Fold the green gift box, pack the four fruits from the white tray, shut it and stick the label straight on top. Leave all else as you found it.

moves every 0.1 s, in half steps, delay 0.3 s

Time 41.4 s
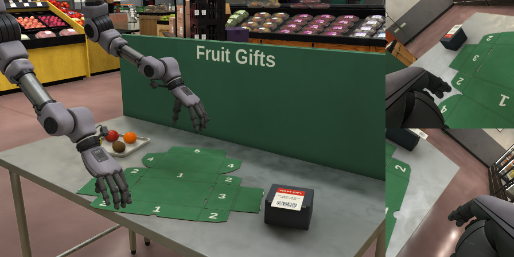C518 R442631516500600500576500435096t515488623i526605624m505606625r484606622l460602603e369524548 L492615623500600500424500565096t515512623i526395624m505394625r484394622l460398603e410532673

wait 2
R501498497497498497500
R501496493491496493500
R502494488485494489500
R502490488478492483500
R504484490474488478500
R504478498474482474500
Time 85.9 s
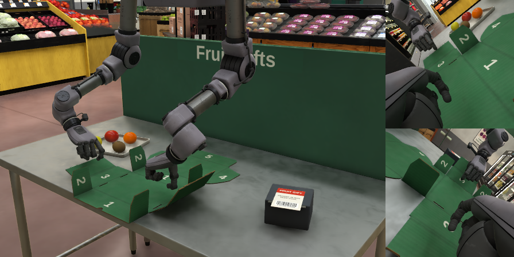C518 R403644616513598488573482434025t515518609i523574610m505543574r489540566l473537560e431556672 L473647558492599506578511439025t515481608i523426609m505456574r489460566l473463560e533558591

hold
R502524499 L499506503499500498500
R503546497 L499516503498500496500
R504544494496500495500 L498526501497500497500
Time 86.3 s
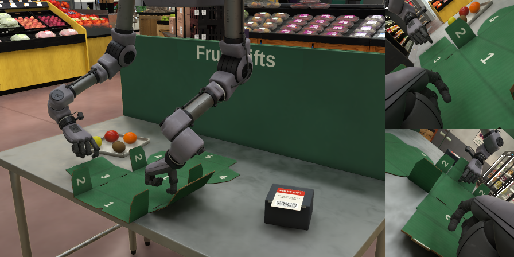C518 R401644617513598488573482434025t515518609i523574610m505543574r489540566l473537560e430555672 L473648558493600506579509439025t515481608i523426609m505456574r489460566l473463560e533558591

R505526496491500489500 L496530502497500497500
R507512497 L496522502497500497500
R510504492497500497500 L497512499
R518502486 L501508502
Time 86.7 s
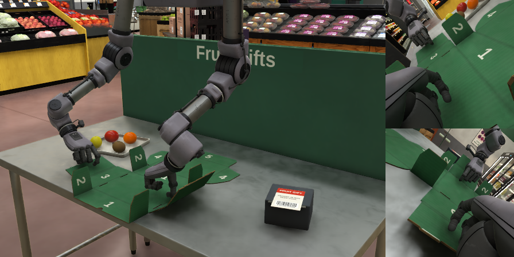C518 R402653617517597485572477435025t515518609i523574610m505543574r489540566l473537560e426557664 L473653558495600504579506439025t515481608i523426609m505456574r489460566l473463560e530558590

R519500483 Lt499500501
R518490486 Lt499501502
R515478489t501500500 L501506502
R515456489
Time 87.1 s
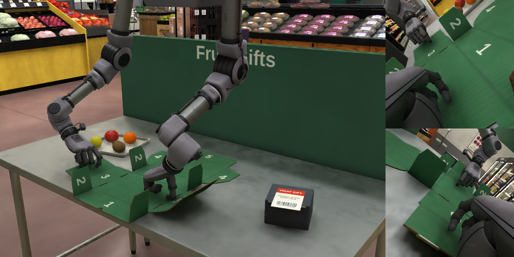C518 R405653614519597483572475435025t515519608i523574610m505543574r489540566l473537560e427557663 L472654558496600502579504439025t516481607i523426609m505456574r489460566l473463560e529558590

R516438487
R525426481499500498500 Lt499501503
R532424474
R540428466t500501500
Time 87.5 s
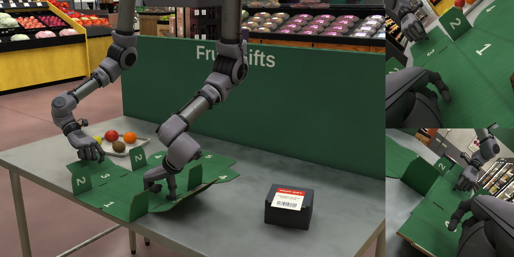C518 R409644611518597484572475435025t516518609i523574610m505543574r489540566l473537560e434557669 L472654558497600502579504439025t516481607i523426609m505456574r489460566l473463560e529558590

R547436461497500497500
R553446456 Lt499501503
R558456452t499502499
R564466446499500498500
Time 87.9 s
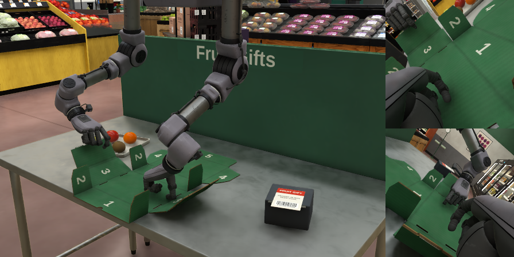C518 R417628604519597483572474436026t516518609i523574610m505543574r489540566l473537560e443556674 L472654558496600502579504439025t516481608i523426609m505456574r489460566l473463560e529558590

R563478448499500498500 Lt498501503
R545488462499500498500
R525492477 Lt498502503
R498488501t501502500
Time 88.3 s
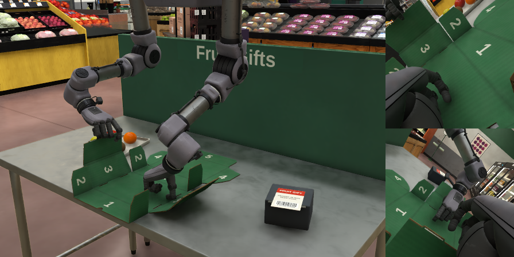C518 R431621593520596482572473436026t515518608i523574610m505543574r489540566l473537560e458558666 L472654558497600502579504439025t516481608i523425609m505456574r489460566l473463560e529558590

R479478517
R462464533 L501504502t498503503
R456456535 L502496499503500503500
R477472518500500500500 L506466498507500506500
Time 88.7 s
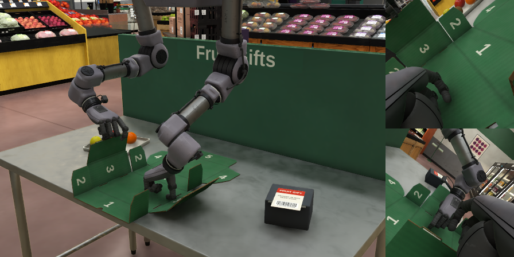C518 R432618592521596482572472436025t515519608i523574610m505543574r489540566l473537560e460557665 L472654558497600502579504439024t516481608i523425609m505456574r489460566l473463560e529558590

R503490497501500502500t500499500 L510432492509500511500
R525506481 L514404488511500515500t501500498
R532514474503500501500 L515394489512500514500t501499497
R532516474503500503500 L513394490512502514500t501499498
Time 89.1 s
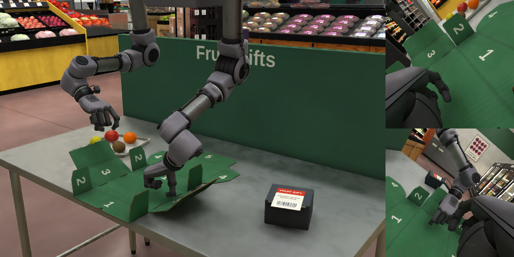C518 R427611596520596482572473436024t516520608i523574610m505543574r489540566l473537560e454556672 L473646557492600506579510439027t514483611i523425609m505456574r489460566l473463560e534558592

R527514476 L511412491510502513500
R516508487 L506446498508500508500
hold
L498498501
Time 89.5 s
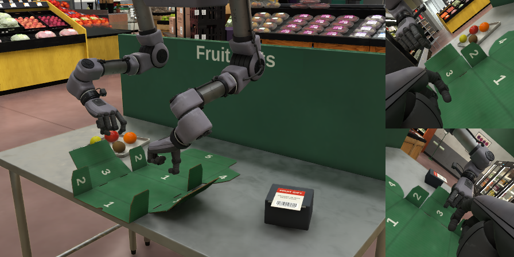C518 R433614590519597483572475435025t515519608i523574610m505543574r489540566l473537560e464557662 L476625555482598513577522440026t515482609i523425609m505456574r489460566l473463560e545556592

hold
hold
hold
Lt500500501i500499502m500500501
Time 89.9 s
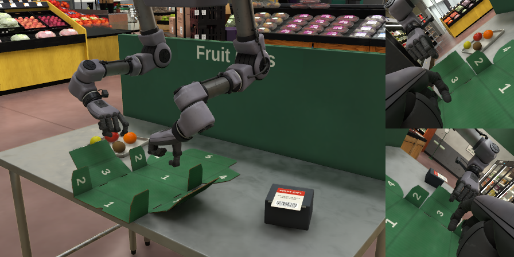C518 R434615590519597483572475435025t515519608i523574610m505543574r489540566l473537560e465557661 L476622555481597515577524440026t515482609i523425609m505456574r489460566l473463560e547556592

Lt500504508i500493510m500499512r500501505l500500501
Lt500514514i501481515m500486534r500499524l501502514
Lt500525513i502476512m500463546r499473549l499490538
Lt500523506i502482504m500443535r496446548l492457546
Lt501514500m500459515r495438526l487437526
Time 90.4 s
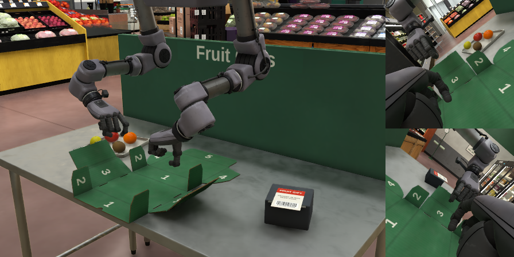C518 R434615590519597483572475435025t515519608i523574610m505543574r489540566l473537560e465557661 L476622555481597515577524440031t515485614i524420617m505457583r489461570l473463561e547556591

Lt500507499i500496499m500476501r497466506l490453505
Lt500503499m500489499r499485498l495476494
Lr499493499l498491496
hold
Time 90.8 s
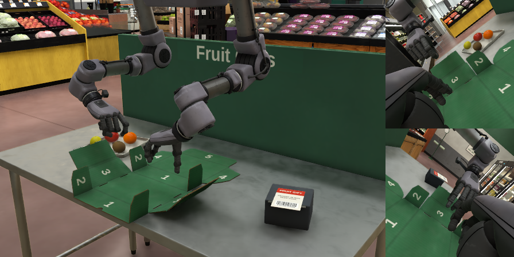C518 R434615590519597484572475435025t515519608i523574610m505543574r489540566l473537560e465557661 L476622555481597515577524440093t515510624i525400626m505403626r485404623l463412609e547556591

Rt500499503i500502504m500500502
Rt500493511i501511512m500503518r500499509l500499503
Rt500482515i502522515m500517538r500507535l501497520
Rt500474511i502524509m500548545r498533552l497519543
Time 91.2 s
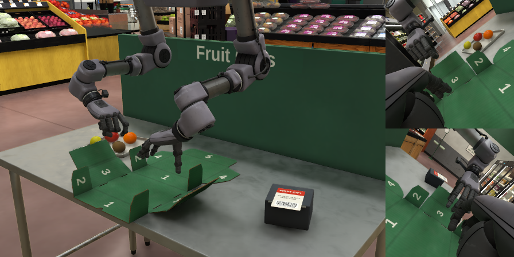C518 R434615590519597483572475435025t515519608i523574610m505543574r489540566l473537560e465557661 L476622555481597515577524440096t515512623i526396625m505394625r484394622l460398603e547556591

Rt500478504i502518502m500558530r496559542l489555542
Rr496552519l488560521
Rt500495499m500520500r497529502l492538500
Rr499514498l497513496
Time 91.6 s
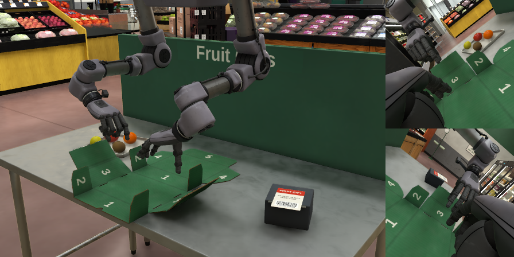C518 R434615590519597484572475435077t515496624i525601625m505575622r488559614l472545597e465557661 L476622555481597515577524440096t515512623i526396625m505394625r484394622l460398603e547556592

Rr499508498l498509496
R496502495502500499500t500503501i500497501m500498500r500499499l500499500 L498500494t500492501i500503500m500503500r500502500l500502501
R480508482508500499500t500506502i499494501m500494500r501493500l501495502 L486502477503502492500t500489501i499506500m500506500r501506500l501504502
R466514469514498498500t500509501i499491500m500491500r501490500l502491504 L474502459505502487500t500487501i499508500m500509500r501509500l501506503
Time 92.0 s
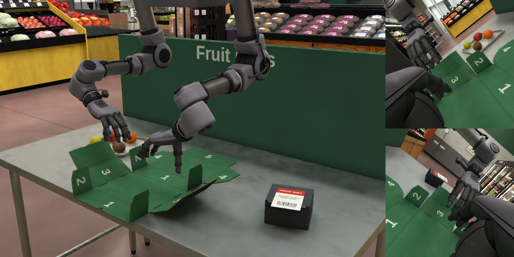C518 R434615590519597483572475435096t515488623i526605625m505606625r484603622l461597606e465557661 L476622555481597515577524440096t515512623i526396625m505394625r484394622l460398603e547556592

R457514459516498498500t500511501i499492500m500489500r501490500l501496501 L466502449507502484500t500493500i499508499m500510500r501510500l501506503
R460514460516498496500t500511500i500494499m500489500r500495500l500498501 L471504451507502484500t500493500i499508499m500511500r501510500l501506503
R461516464516498496500t500505500i500499499m500495500r500495500 L473504455507502484500i500504500m500505500r500504500l501507503
R461516462516498498500t500502499i500498499m500495500 L472504453507502484500i500503500m500505500r500504500l501504501
